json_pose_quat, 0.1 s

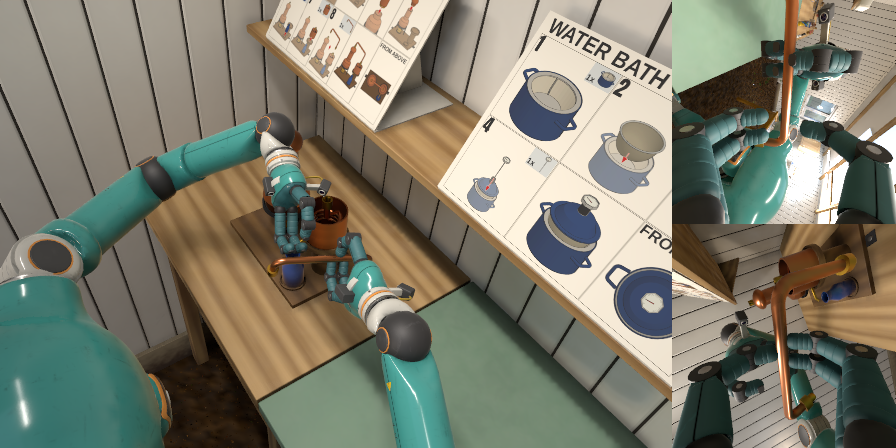R 511 22 284, 18 94 -31, -32 -24 -92, 6, tips 0 -13 129, 12 10 130, -12 10 130. L 460 52 309, -30 -91 -30, 14 -36 92, 30, tips 0 25 129, 12 -23 130, -12 -23 130. Base. Camera 149 -467 966, 42 57 -71, 83 -55 5
{"right": {"position": [0.511, 0.022, 0.284], "rotation": [0.588, -0.787, 0.186, 0.027], "gripper": 0.006, "thumb": [0.000, -0.013, 0.129], "index": [0.012, 0.010, 0.130], "middle": [-0.012, 0.010, 0.130]}, "left": {"position": [0.460, 0.052, 0.309], "rotation": [0.566, 0.807, -0.028, -0.164], "gripper": 0.030, "thumb": [0.000, 0.025, 0.129], "index": [0.012, -0.023, 0.130], "middle": [-0.012, -0.023, 0.130]}, "base": [0.000, 0.000, 0.000]}

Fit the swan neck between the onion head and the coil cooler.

{"right": {"position": [0.510, 0.022, 0.284], "gripper": 0.000, "thumb": [0.000, -0.002, 0.122], "index": [0.012, 0.000, 0.126], "middle": [-0.012, 0.001, 0.125]}, "left": {"position": [0.453, 0.064, 0.308], "rotation": [0.566, 0.808, -0.028, -0.165], "thumb": [0.000, 0.024, 0.129]}}
